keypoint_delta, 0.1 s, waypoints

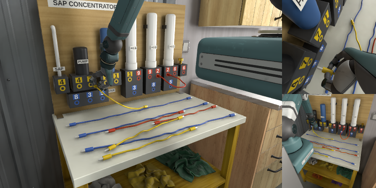R -220 246 827, -82 57 6, 55 75 36, 1, tips 18 35 106, 19 57 108, 6 45 63. Camera 404, 0 32 95, 100 -1 0

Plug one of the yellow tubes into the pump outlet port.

R490509508504505513500499507t503517490i502484490m500500501
